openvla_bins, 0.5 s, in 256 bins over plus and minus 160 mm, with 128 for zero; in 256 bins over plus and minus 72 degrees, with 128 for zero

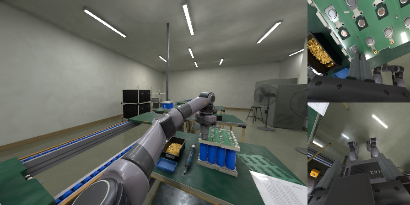R 263 47 16, 0 99 11, 30 10 -95, 94. L 275 185 559, -1 99 11, 36 11 -93, 4. Camera 408, 0 -99 -11

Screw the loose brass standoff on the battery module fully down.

128 128 128 128 128 128 255 128 127 128 127 229 139 1
